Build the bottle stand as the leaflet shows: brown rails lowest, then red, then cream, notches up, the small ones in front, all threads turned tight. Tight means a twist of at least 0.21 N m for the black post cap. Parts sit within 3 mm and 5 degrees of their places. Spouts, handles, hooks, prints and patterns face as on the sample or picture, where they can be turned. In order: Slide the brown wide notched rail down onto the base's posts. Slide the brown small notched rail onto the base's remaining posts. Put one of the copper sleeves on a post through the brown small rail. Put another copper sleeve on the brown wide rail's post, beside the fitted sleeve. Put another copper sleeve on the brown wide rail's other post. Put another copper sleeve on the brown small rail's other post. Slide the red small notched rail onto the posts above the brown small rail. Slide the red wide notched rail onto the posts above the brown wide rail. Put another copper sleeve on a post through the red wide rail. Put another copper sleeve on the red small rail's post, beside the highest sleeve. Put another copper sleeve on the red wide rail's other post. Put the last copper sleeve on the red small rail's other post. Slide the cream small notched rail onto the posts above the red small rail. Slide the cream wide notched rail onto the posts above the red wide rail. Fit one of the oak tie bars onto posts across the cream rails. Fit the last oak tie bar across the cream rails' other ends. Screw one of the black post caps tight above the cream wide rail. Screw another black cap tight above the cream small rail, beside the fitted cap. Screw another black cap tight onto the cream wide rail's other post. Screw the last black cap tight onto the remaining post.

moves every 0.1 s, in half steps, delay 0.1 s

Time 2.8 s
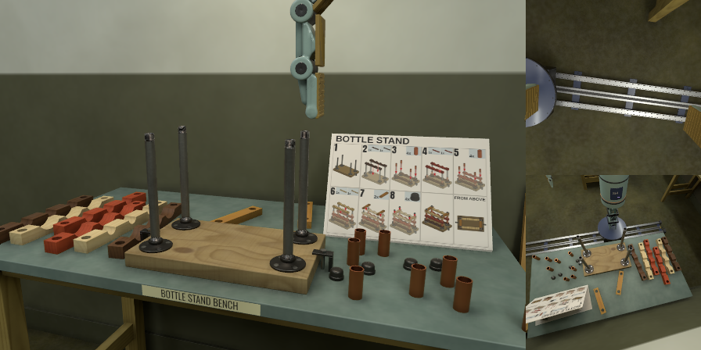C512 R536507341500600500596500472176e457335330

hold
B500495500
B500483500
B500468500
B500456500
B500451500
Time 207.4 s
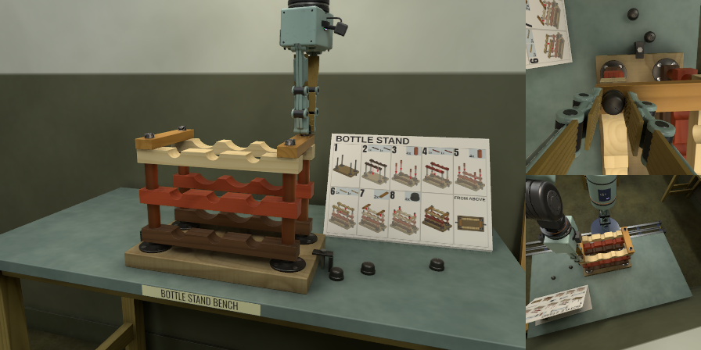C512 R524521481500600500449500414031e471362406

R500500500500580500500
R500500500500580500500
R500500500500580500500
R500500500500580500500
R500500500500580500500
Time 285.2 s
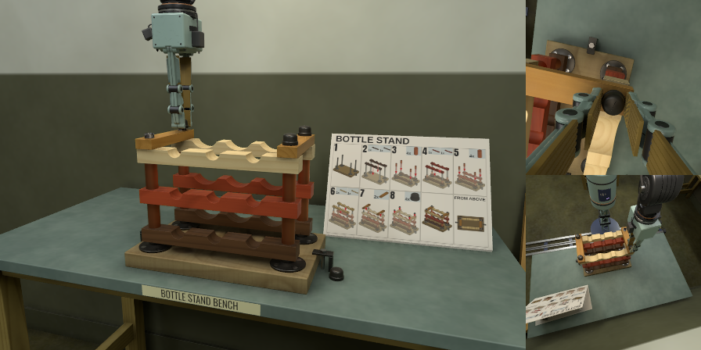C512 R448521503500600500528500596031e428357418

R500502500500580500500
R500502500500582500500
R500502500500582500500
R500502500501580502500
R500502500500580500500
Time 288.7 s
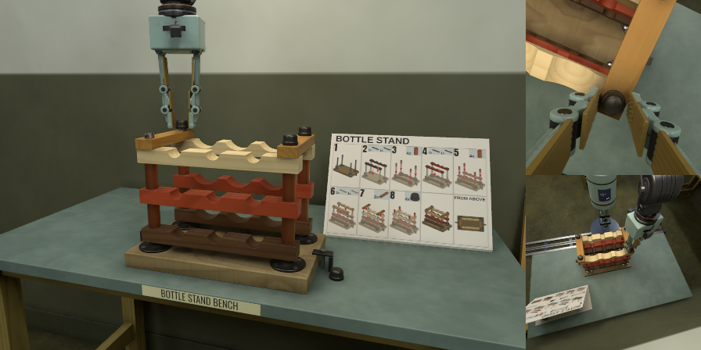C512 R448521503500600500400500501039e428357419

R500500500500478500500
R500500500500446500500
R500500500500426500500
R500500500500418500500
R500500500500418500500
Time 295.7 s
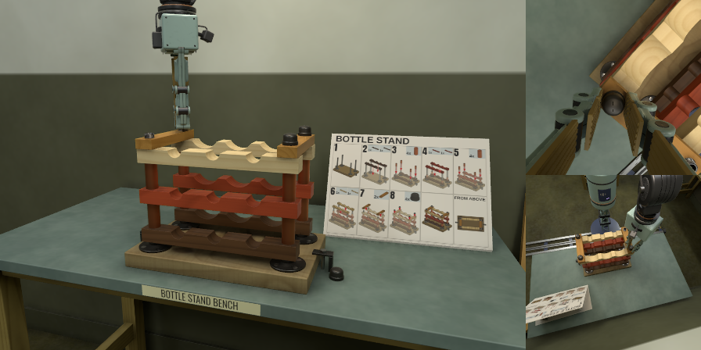C512 R448521503501600500523500403031e428357418

R499500498500580503500
R499500498500580500500
R500500500500580500500
R500500500500580500500
R500500500500580503500
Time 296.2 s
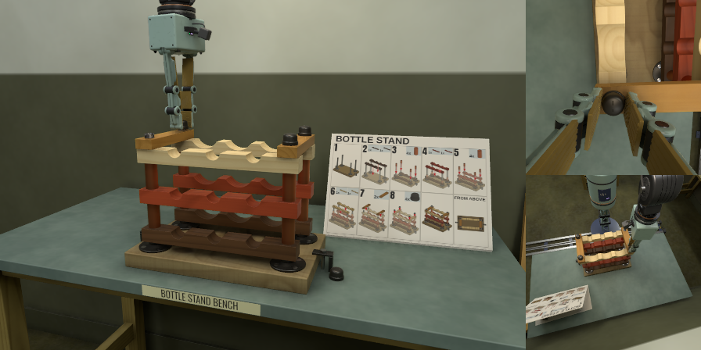C512 R448521503501600500449500414031e428357419

R498500501500580500500
R500500500500580500500
R500500500500580500500
R500500500501580502500
R498500501500574500500
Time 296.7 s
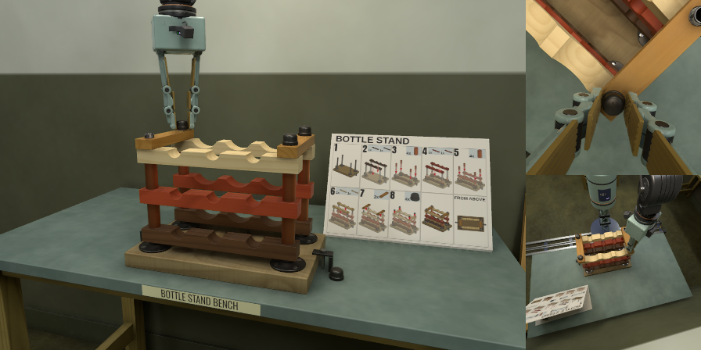C512 R448521503500600500403500474031e428357419

R500500500500546500500
hold
R500500500500502500500
hold
hold
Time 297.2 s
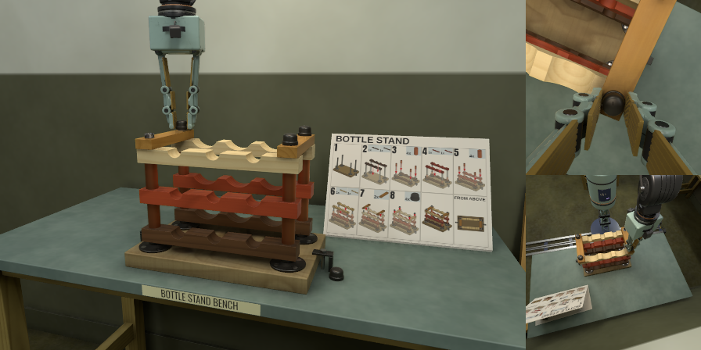C512 R448521503500600500400500502031e428357418

R500500500500500500510
R500500500500500500508
hold
hold
R500500500500494500500
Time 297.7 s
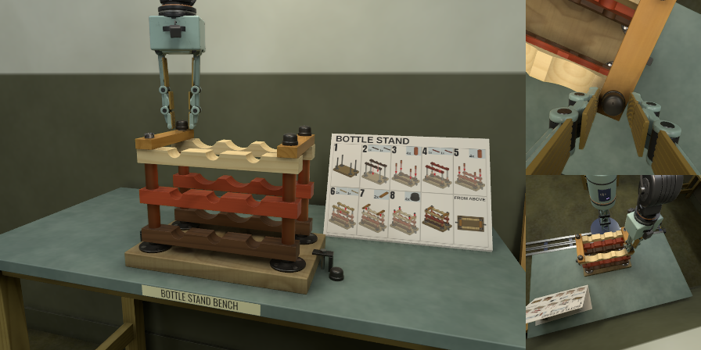C512 R448521503500600499400500502039e428357419

R500500500500466500500
R500500500500434500500
R500500500500420500500
R500500500501420502500
R500500500501420502500
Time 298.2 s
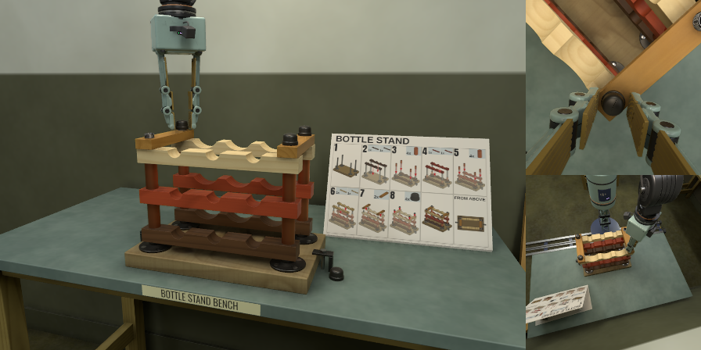C512 R448521503500600500411500454039e428357419

R500500500500418500500
R500500500500418500500
R500500500500420500500
R500500500500420500500
R498500501500420500500
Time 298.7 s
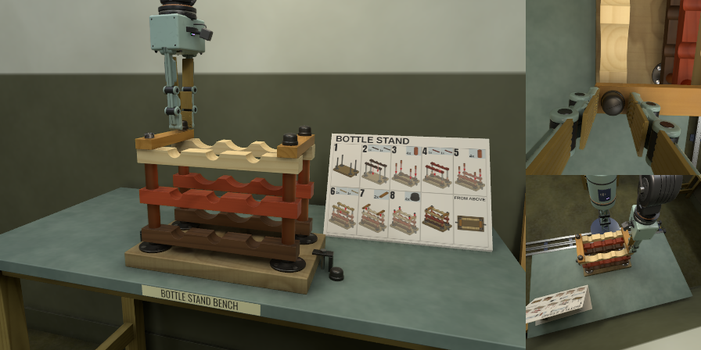C512 R448521503500600500468500405039e428357419

R500500500500420500500
R500500500500418500500
R500500500500420500500
R500500500500420500500
R500500500500420500500
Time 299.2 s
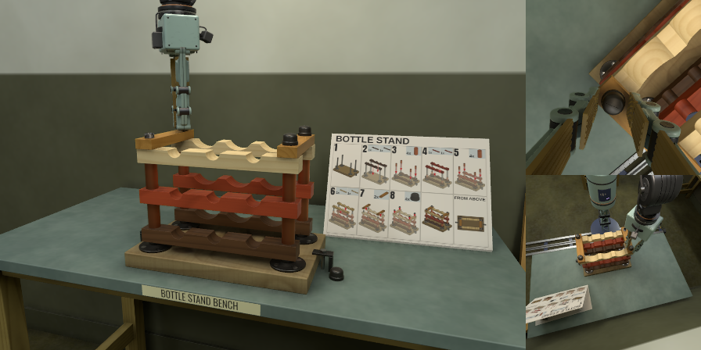C512 R448521503500600500544500410039e428357419

R500500500500420500500
R500500500500420500500
R500500500500418500500
R500500500500418500500
R500500500500420500500
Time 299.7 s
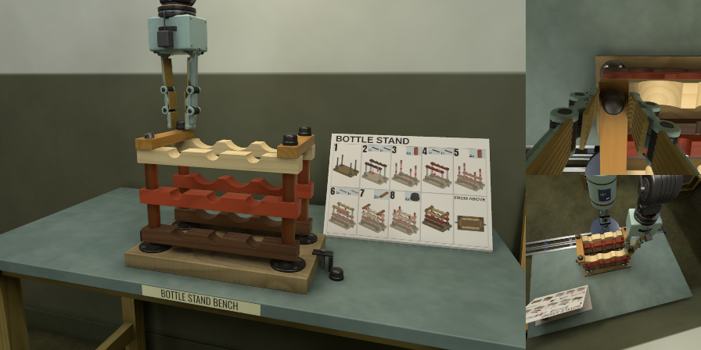C512 R448521503500600500594500467039e428357419

R500500500500420500500
R500500500500420500500
R500500500500420500500
R500500500500420500500
R500500500500420500500
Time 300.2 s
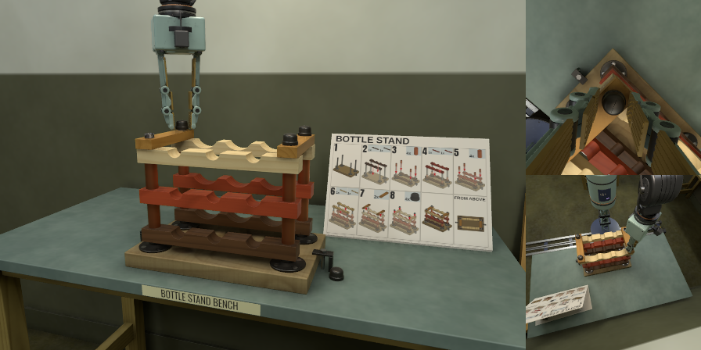C512 R448521503500600500587500548039e428357419

R500500500500418500500
R500500500500418500500
R500500500500420500500
R500500500500420500500
R500500500500420500500
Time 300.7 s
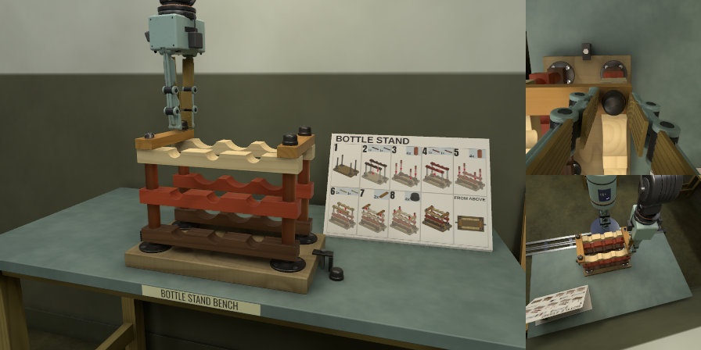C512 R448521503500600500528500596039e428357419

R500500500500420500500
R500500500500420500500
R500500500500420500500
R500500500500420500500
R500500500500418500500
